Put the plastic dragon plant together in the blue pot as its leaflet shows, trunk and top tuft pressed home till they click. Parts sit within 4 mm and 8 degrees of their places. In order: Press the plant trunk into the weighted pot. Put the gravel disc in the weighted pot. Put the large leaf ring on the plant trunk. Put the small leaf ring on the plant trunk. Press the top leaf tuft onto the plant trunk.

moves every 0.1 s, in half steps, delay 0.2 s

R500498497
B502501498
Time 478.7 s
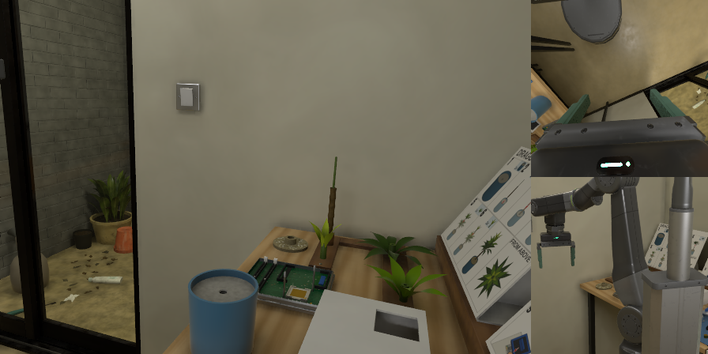C512 R364519428500600500422500563110e345431342

B506504493
B512509485
R501502501 B519514478
B526518471
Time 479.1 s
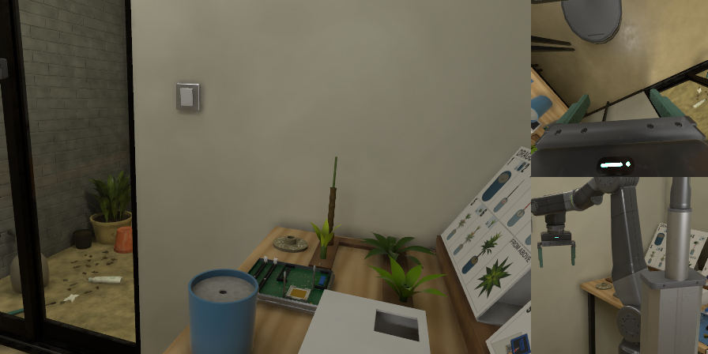C512 R366519429500600500423500564110e346430343

B531521464
B537524457
B542527452
R501500501 B546530447
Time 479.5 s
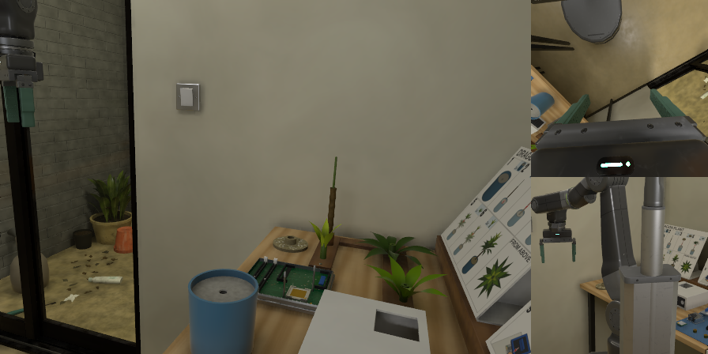C512 R379519440500600500430500571110e350430355

B550533442
B554535438
B557536435
B558537433
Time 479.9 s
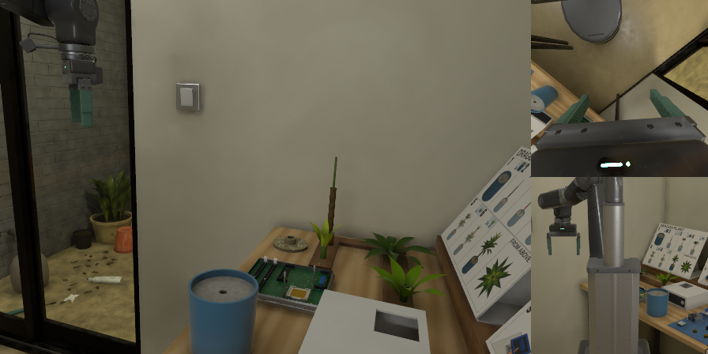C512 R404519455500600500442500582110e361431376

B559538432
B560538431
B561538431
B560538432
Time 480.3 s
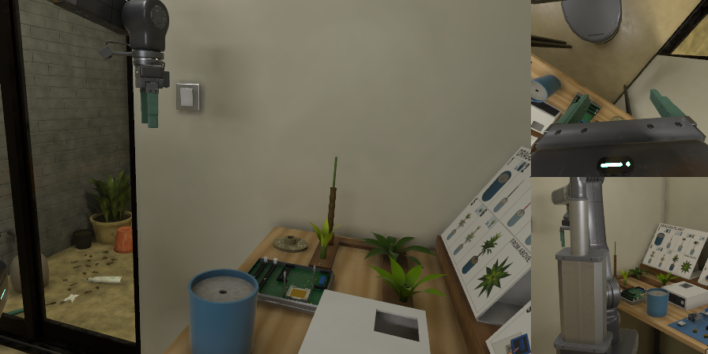C512 R438519468500600500460500592110e379431399

B558537434
B555535437
B552533440
B548531444
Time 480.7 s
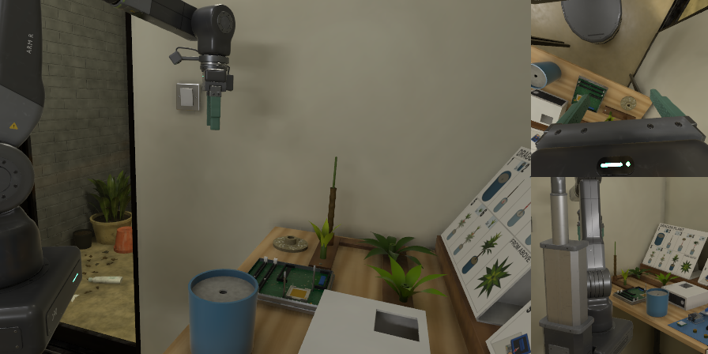C512 R474519474500600500480500598110e402431418

B544529449
B539526455
B534523461
B528519467
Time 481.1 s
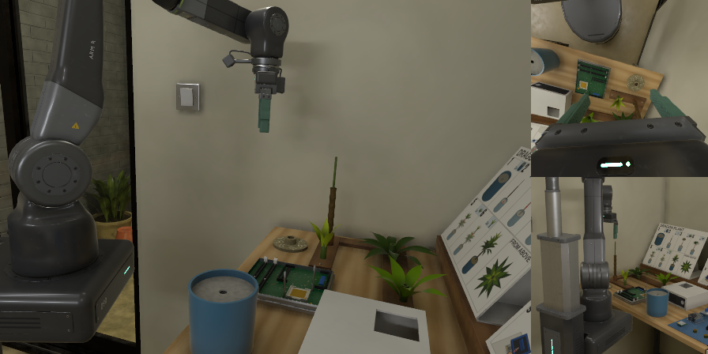C512 R503519473500600500496500600110e423431430

B522515474
B516511481
B509507488
hold
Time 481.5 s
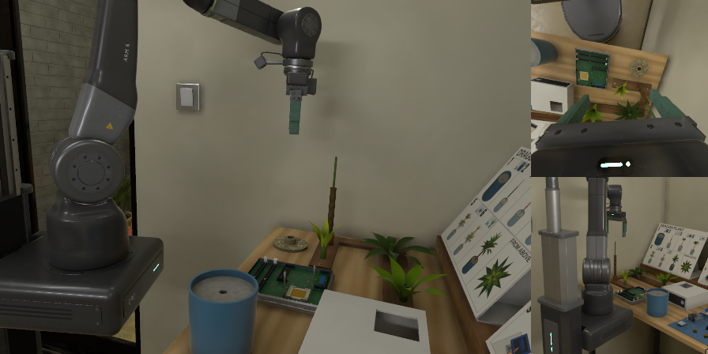C512 R519519470500600500505500600110e437430435

hold
hold
hold
R501500501
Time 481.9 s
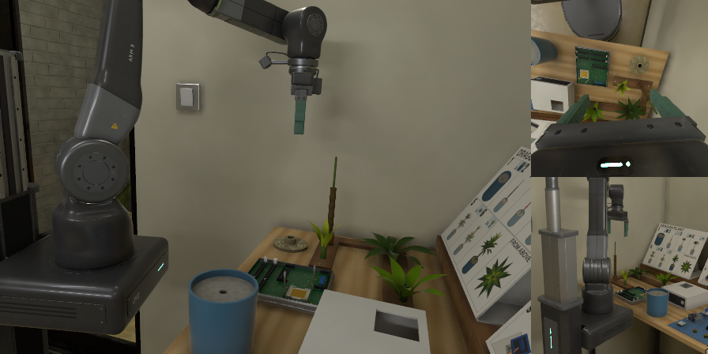C512 R521519470500600500507500600110e440430436

R514498511500508500500
R530498521500516500479
R542500528500524500500
R547498533500532500460
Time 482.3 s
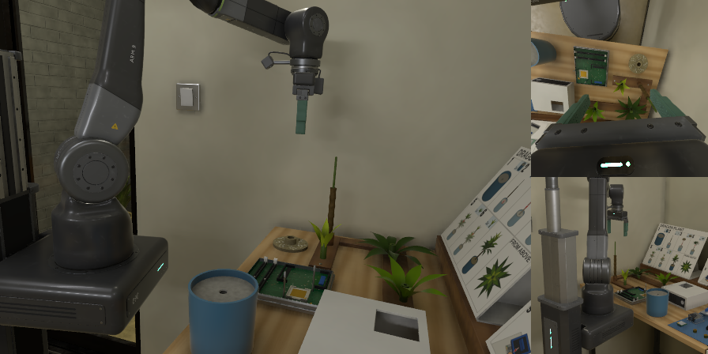C512 R523519471500600500511500599110e441431437

R547496535500538500460
R547496535501538499460
R545498534501538499460
R544498533500536500460
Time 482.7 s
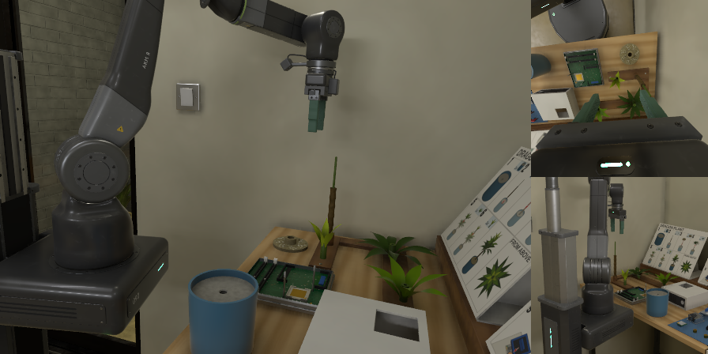C512 R533518479500600500535501594070e450434443

R540502528500532500460
R534508525501528499460
R527514521501522499469
R521520516500516500500
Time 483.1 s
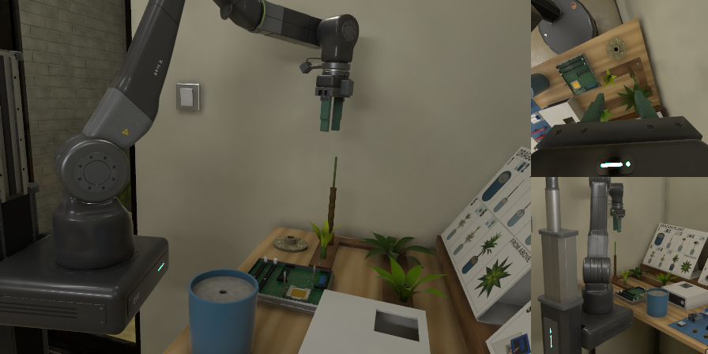C512 R543519486499600500558501582044e459439449

R511524508
R501520501501502499500
R497512497
hold
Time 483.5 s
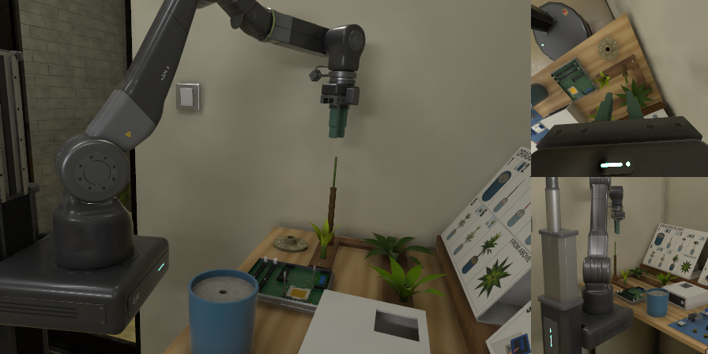C512 R547524489499600500566501575024e465443453

hold
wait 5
R496496496
R494496494
hold
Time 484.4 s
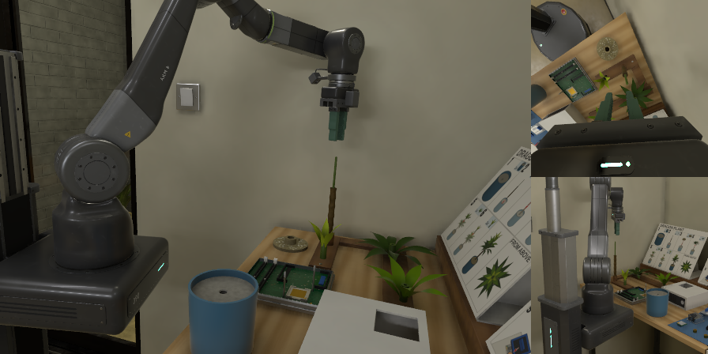C512 R547525489500600500566500575024e465443453

hold
hold
R501514513
R506534523
R507554521
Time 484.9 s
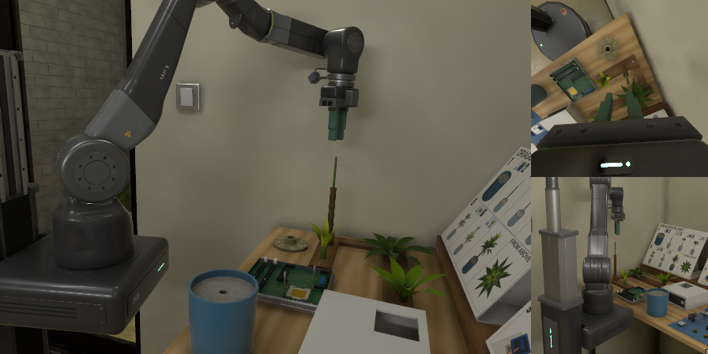C512 R547525489500600500566500575024e464442453

R504566513
R500574506
R497578500
R497574497
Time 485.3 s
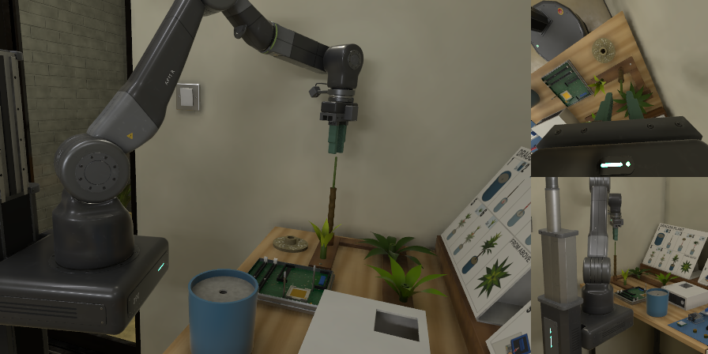C512 R548536493500600500566500575024e469446457

R497566497
R497548497
R497530497
R499512499
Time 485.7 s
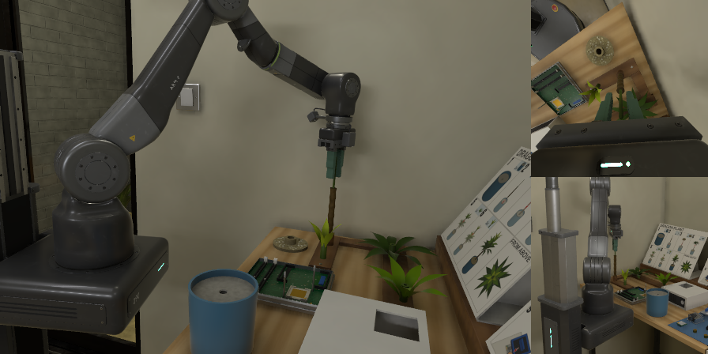C512 R548552493500600500566500575024e473450460

hold
hold
R497498497500500500476
hold
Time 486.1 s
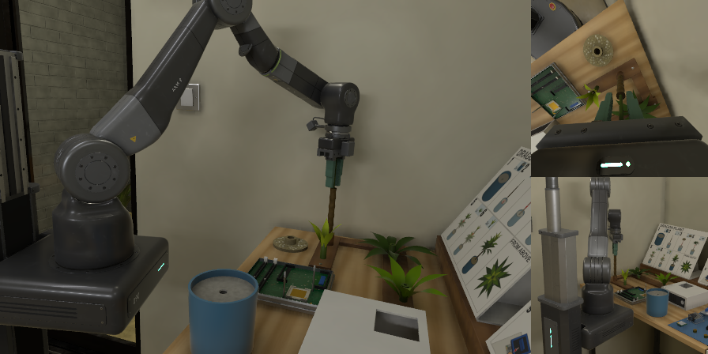C512 R548556493500600500566500575024e474451461

hold
hold
hold
hold
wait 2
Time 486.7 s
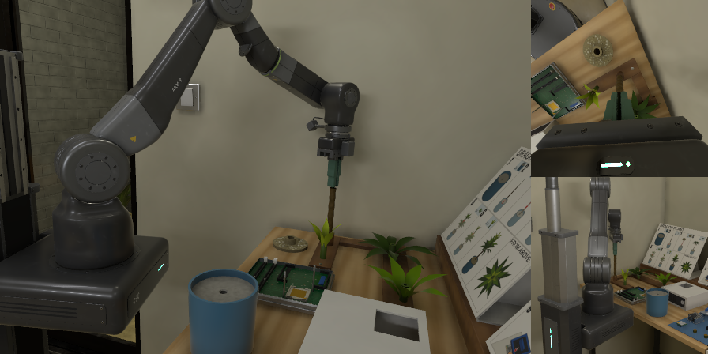C512 R548556493500600500566500575005e474451461

R497474497
R497450497497502500500
R497434497499506499500
R494428494500510500500
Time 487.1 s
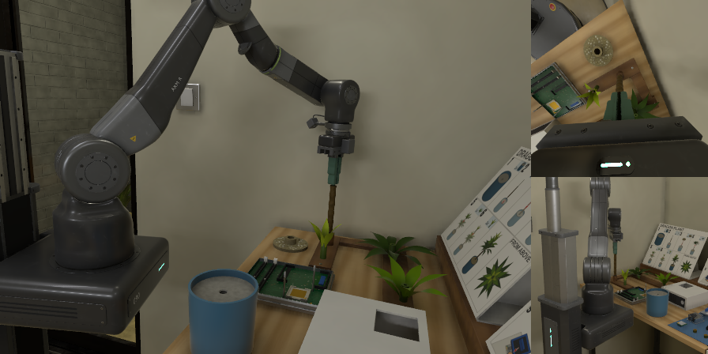C512 R548553493500600500566500575005e474451461

R486416486500520500500
R472410475500528500500
R459414459500534500500
R449426446500538500500
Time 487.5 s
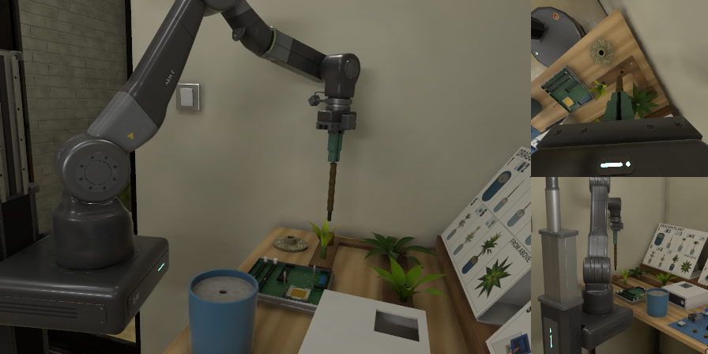C512 R546537491500600500574500567005e468446457

R443438435499538501500
R441448426499538501500
R442458419500538500500
R445464414500538500500
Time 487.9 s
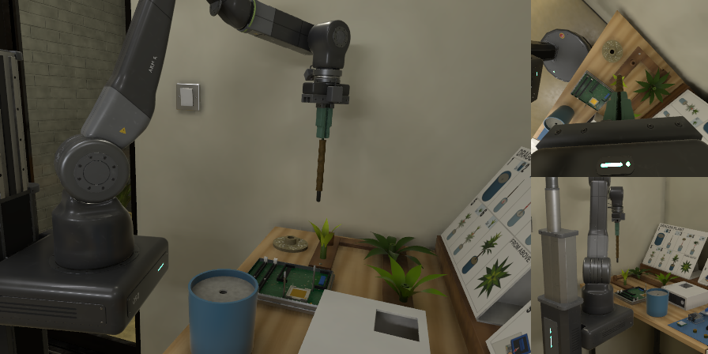C512 R535522479500600500590500544005e455437447

R446470412500538500500
R449478409499538501500
R452484407499538501500
R453488405500538500500
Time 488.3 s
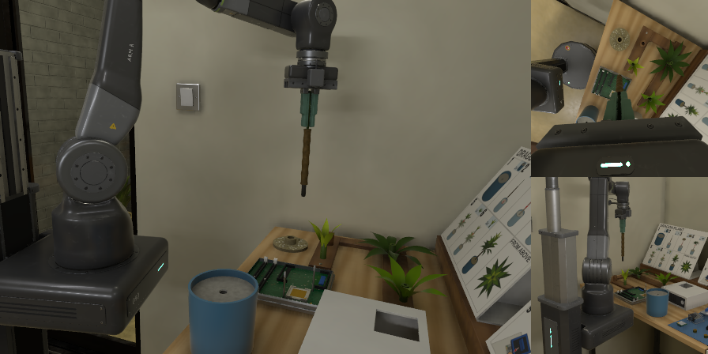C512 R524515461501600500599499517005e441430435

R455492404500536500500
R458496404499536501500
R459502402499538501500
R459504402500538500500
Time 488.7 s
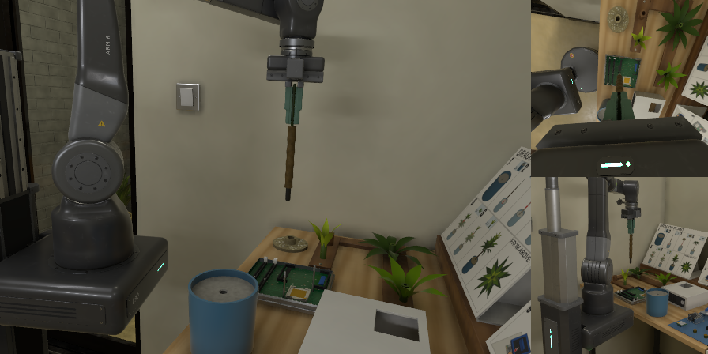C512 R514512440500600501599500488005e427428426

R458508404499538499500
R458510404497538500500
R459514405499538501500
R458516407499538501500
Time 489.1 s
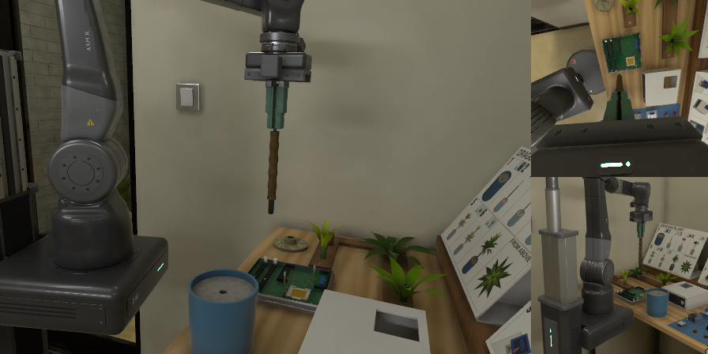C512 R504514420501600501592500460005e417428422

R456518408497536500500
R456520411497534500500
R459522419499526501500
R462524431499518501500
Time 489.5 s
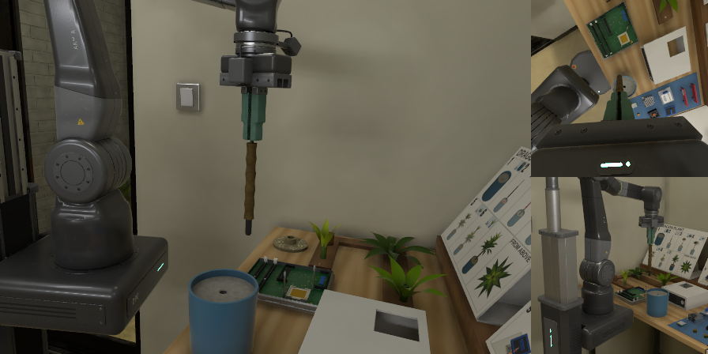C512 R495517400500600501577500436005e411428423

R470526448497512500500
R480530463
R490528482
R497522494500500500500
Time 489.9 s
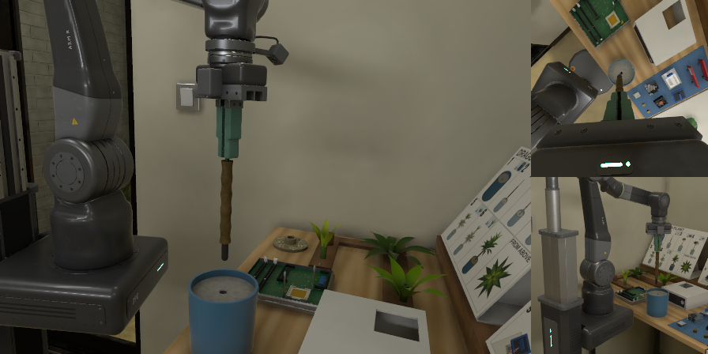C512 R487523386500600500568500427005e411428425

R500512500
hold
R500500500
hold
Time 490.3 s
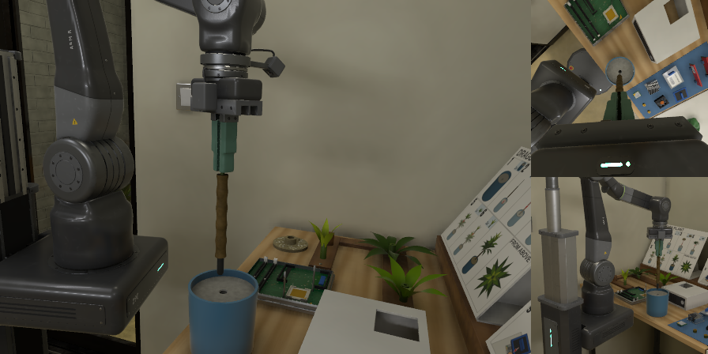C512 R486527385500600500568500427005e413428424

hold
hold
R501500501
R503502503
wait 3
R506510503
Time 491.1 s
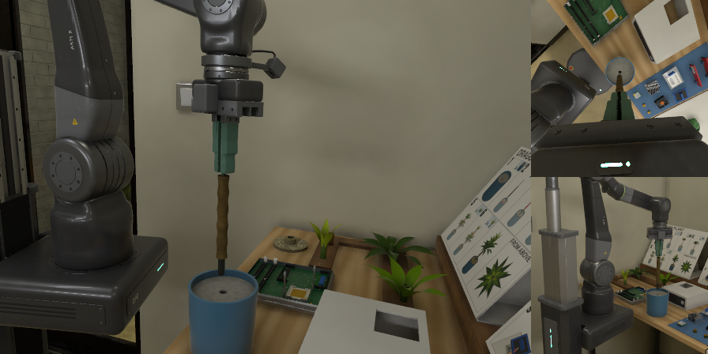C512 R487527385500600500568500427005e414428424

R510520504
R508526503
R503526503
R499524501
R500524500
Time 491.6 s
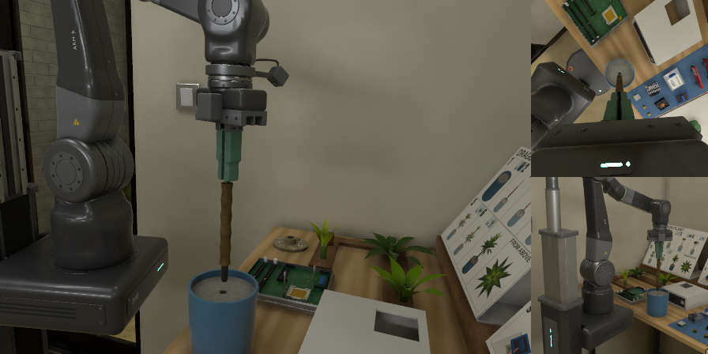C512 R488531385500600500568500427005e417428423

R500526500
R500530500
R501534501
R501532501
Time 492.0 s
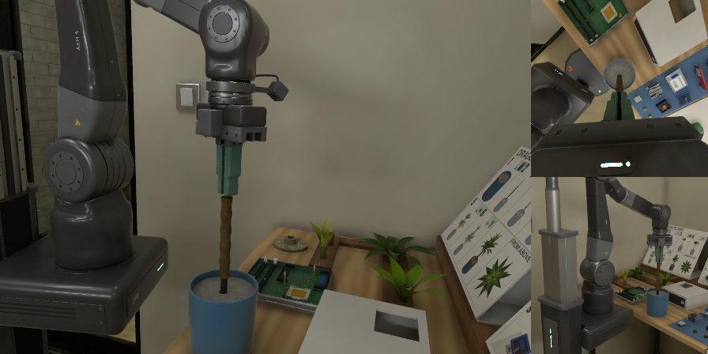C512 R488537385500600499568500427005e420428422

R501530501
R500526503
R503528503
hold
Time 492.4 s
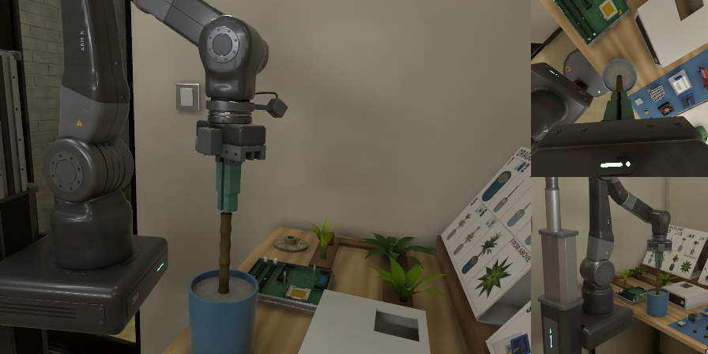C512 R488542385500600500568500427005e424428421

hold
R503520503
R503510503
R503502503
R503494503
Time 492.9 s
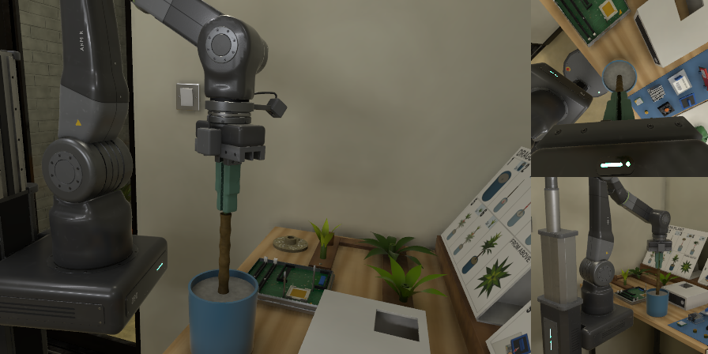C512 R488542385500600500568500427005e424428421

R501492501
R501492501
hold
hold
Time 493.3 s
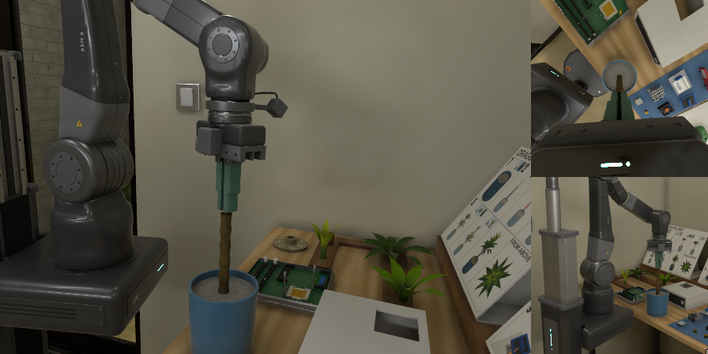C512 R488542385500600500568500427005e424428421

R501492501501500499517
hold
hold
hold
hold
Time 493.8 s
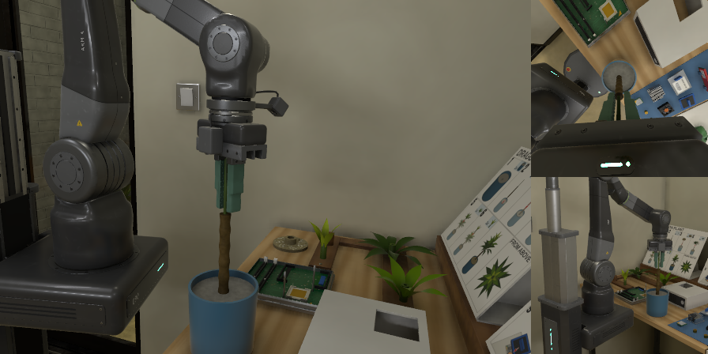C512 R489541385500600500568500427022e424428421

hold
hold
R499500501
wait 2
R499476501
R500450500
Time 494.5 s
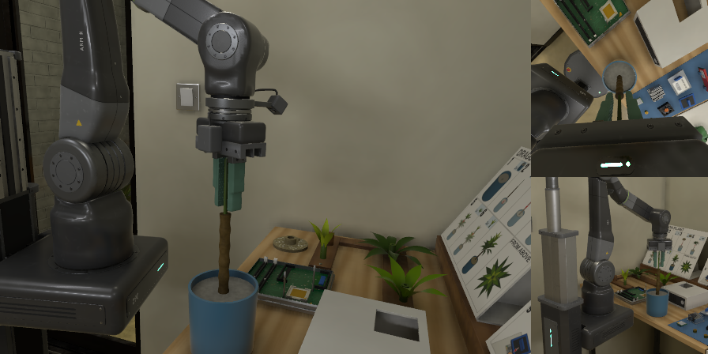C512 R488541385500600500568500427022e423428421

R500432500
R500426500
R499424501
R501430504
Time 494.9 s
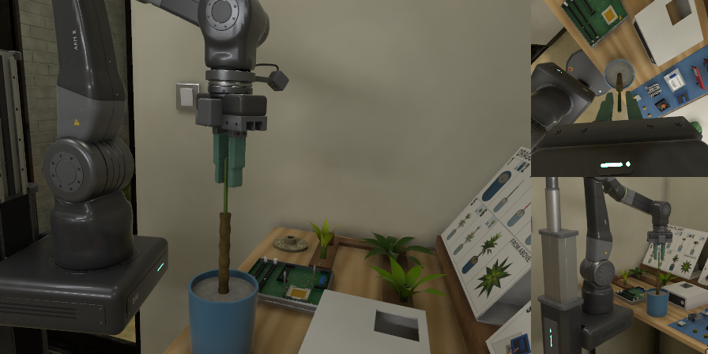C512 R488530385500600500568500427022e417428423

R511446511
R524462521501500499503
R547478544510500490500
R562488568518500482507
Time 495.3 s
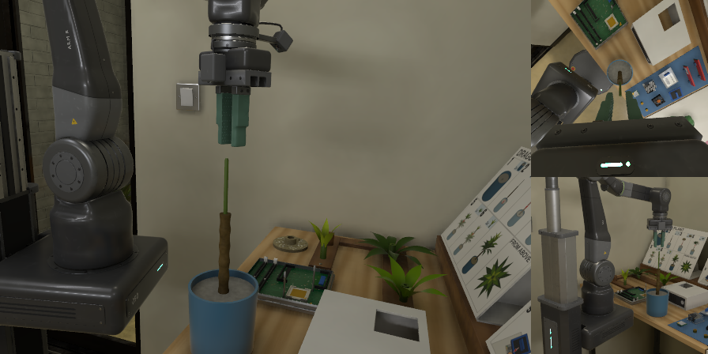C512 R490516387501600500568500427022e411428425

R565500582523500477500
R561510589524500473504
R554520593527500470500
R545528593527500470504
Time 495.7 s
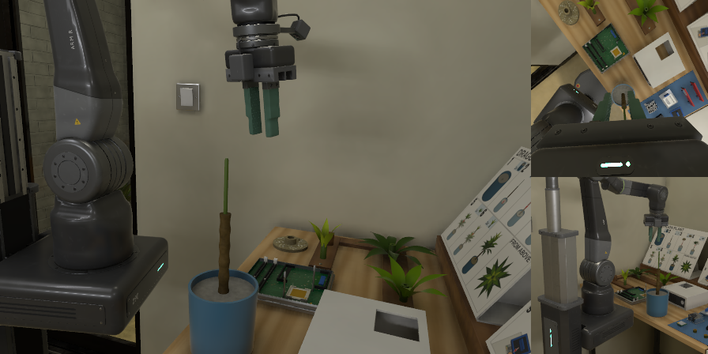C512 R502515402514598513568500427033e411428424

R534538593528500472500
R525544593528500472504
R517550591527500470500
R511554588527500470504
